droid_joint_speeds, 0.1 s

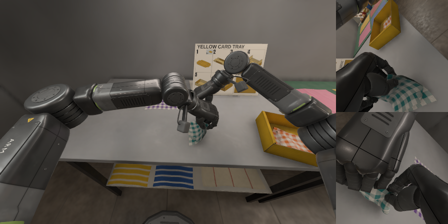R joints 94 36 -67 82 104 -86 -43, 539 -128 925, 0 -10 -99, 0 99 -10, 0, tips 17 40 124, 21 54 127, 6 50 127, -12 47 122, -27 48 110. L joints 103 16 -85 100 87 -52 -7, 454 -126 921, 21 -9 -97, 0 100 -9, 0, tips 18 -48 123, 21 -63 125, 2 -53 128, -13 -51 122, -28 -53 109. Torso joints 184. Base. Head 2 34. Camera 164 2 1270, 73 3 -69, 4 -100 -1

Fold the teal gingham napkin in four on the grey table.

[0.21, -0.13, -0.10, -0.09, -0.13, -0.28, 0.09, 1.00, 0.000, 0.000, 0.000, 0.000, 0.000, 0.000, 0.000, 0.000, 0.000, 0.000, 0.000, 0.000, 0.000, 0.000, 0.000, -0.11, 0.10, 0.13, 0.06, 0.02, 0.21, -0.02, 1.00, 0.000, 0.000, 0.000, 0.000, 0.000, 0.000, 0.000, 0.000, 0.000, 0.000, 0.000, 0.000, 0.000, 0.000, 0.000, 0.000, 0.000, 0.000, 0.00, 0.00, 0.00]
